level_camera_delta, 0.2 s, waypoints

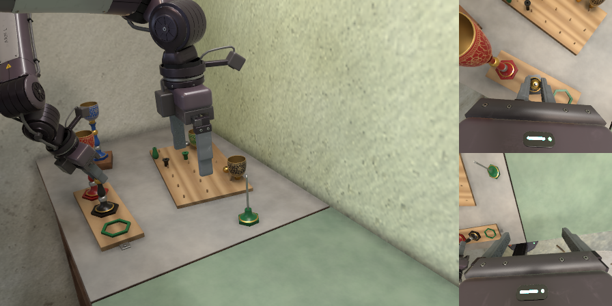R -81 295 650, 0 100 0, 43 0 -90, 110. L -354 476 945, 31 86 41, 80 0 -59, 21. Base. Camera 1406, -3 42 91, 100 6 0

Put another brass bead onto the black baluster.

R500500500 L500500500500500500511 B500500500
